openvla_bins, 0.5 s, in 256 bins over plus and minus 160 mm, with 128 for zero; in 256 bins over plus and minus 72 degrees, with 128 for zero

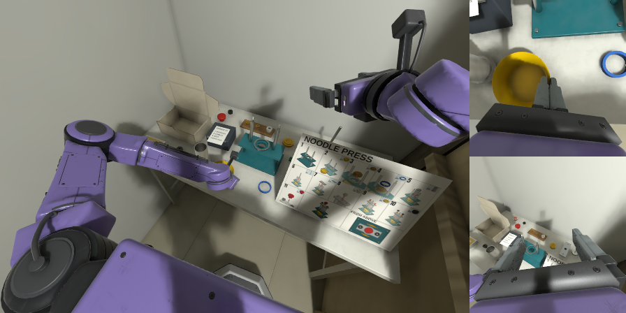R 226 -152 381, -2 -45 89, 97 -24 -9, 94. L -18 91 756, 17 14 98, 79 58 -21, 6. Base. Camera 693, 0 -62 -79

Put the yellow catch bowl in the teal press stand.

128 128 128 128 128 128 255 135 115 111 128 135 137 0 128 128 128
